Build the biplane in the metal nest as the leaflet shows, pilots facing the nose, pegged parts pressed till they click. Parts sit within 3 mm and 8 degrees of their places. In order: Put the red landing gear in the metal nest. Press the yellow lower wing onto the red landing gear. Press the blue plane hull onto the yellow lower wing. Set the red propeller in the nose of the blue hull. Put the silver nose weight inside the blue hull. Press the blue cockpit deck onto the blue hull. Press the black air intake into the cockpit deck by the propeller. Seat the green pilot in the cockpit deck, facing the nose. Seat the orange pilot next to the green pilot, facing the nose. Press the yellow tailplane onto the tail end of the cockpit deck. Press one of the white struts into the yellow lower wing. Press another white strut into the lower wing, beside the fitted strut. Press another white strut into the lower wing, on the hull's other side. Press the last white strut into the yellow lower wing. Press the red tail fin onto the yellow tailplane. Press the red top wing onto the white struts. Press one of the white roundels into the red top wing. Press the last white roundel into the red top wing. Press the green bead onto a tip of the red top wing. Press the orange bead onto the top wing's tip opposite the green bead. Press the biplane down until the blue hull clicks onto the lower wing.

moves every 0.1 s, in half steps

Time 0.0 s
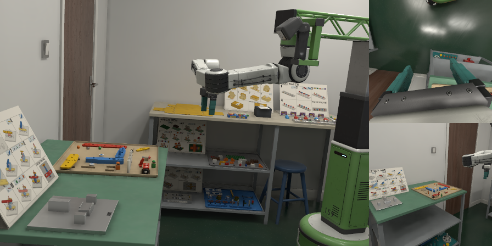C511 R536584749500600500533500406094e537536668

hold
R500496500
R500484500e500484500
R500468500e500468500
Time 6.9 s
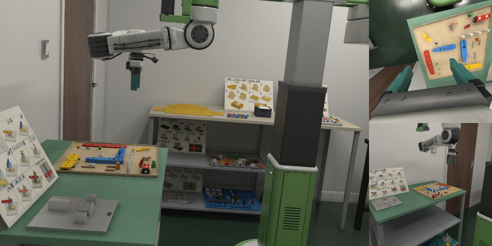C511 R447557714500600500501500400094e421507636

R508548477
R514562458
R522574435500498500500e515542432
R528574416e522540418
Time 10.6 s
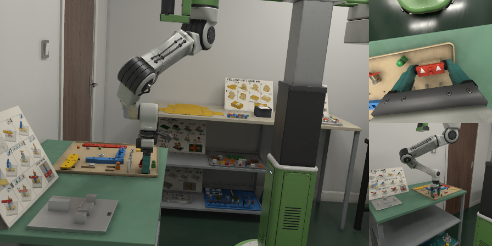C511 R471628637500600500507500400079e467528565

Re574540479
Re577540484
Re581542489
Re580542494
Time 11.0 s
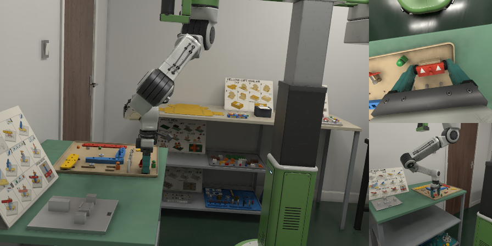C511 R471628637500600500507500400079e483537562

Re579542500
Re581542506
Re580542511
Re576540516
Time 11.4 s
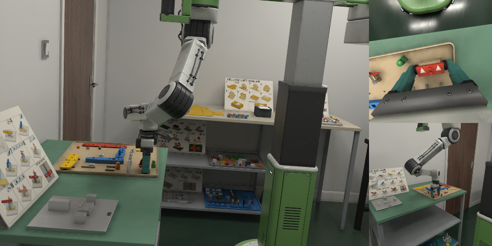C511 R471628637500600500507500400079e499546563

Re574538520
Re573536526
Re571536530
Re569536534
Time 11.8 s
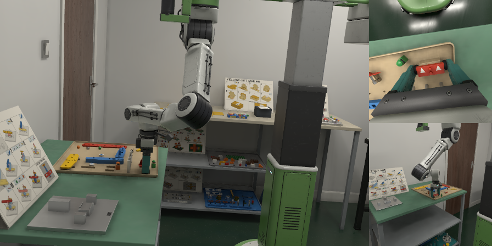C511 R471628637500600500507500400079e515553568

R500496500e558530532
R500482500e533514518
R498466494e512498499
R491444474
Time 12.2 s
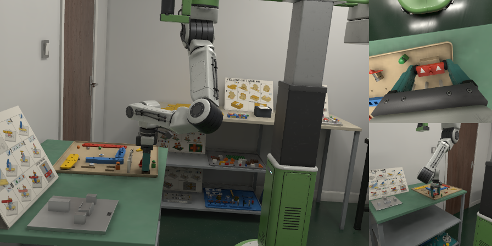C511 R471625637500600500507500400079e523557572

R484436447
R474448413500502500500
R465466387e528438453
R461480375500502500500
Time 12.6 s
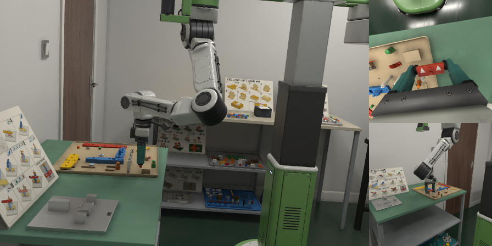C511 R466614620500600500506500400079e526547563

R460490373
R462494372500502500500
R462492372
R460492373500502503500
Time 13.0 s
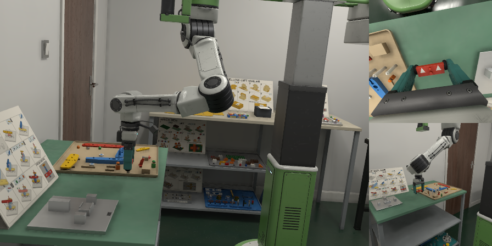C511 R458612593501600500504500400079e529535556

R460492373
R460492373498502501500
R460492373
R461494375500502500500
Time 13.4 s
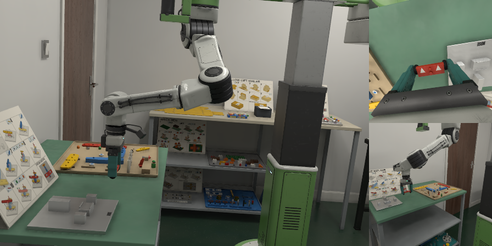C511 R449610566500600500503500400079e527528552

R463494374
R460496373498502501500
R462504379498504501500
R467524393e446502497
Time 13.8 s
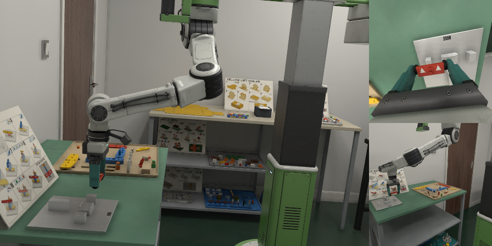C511 R441610540500600501501501400079e519526550

R475538417e447510502
R485540452
R494532482
R499518496
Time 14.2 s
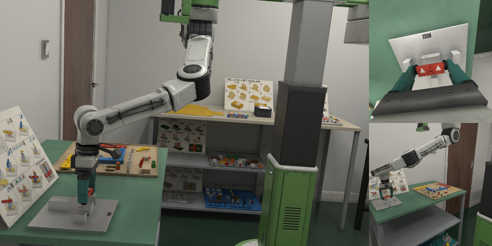C511 R437617528500600501501501400079e511529551

hold
R500502503
hold
hold
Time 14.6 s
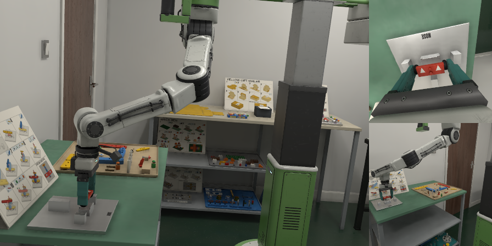C511 R437618528500600500501500400079e510529552

hold
R501510502494500499500
R500520500488500501500
R500524500490500500500
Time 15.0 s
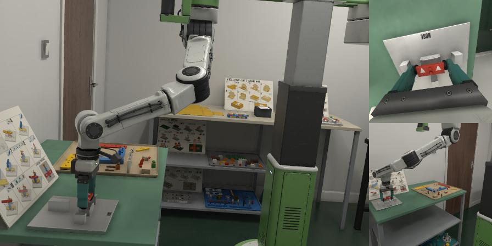C511 R437621528500600495501495400079e510530552

R502518499494500499500
R500510497
R501504494500500503500
R499504496506500508500
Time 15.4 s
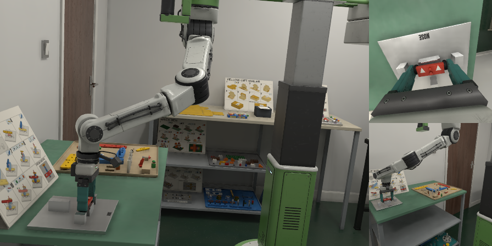C511 R437623527499600495501495400079e510531553

R499506498511500515500
R498506501509500516500
R500504503504500512500
R502502503500500507500
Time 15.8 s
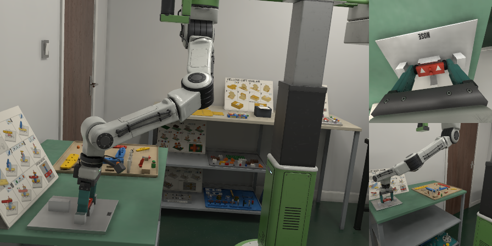C511 R437625528490599500501500400079e514534554

R504502502500500500500
R504504499501500487500
R503506500501500477500
R503506500500500483500
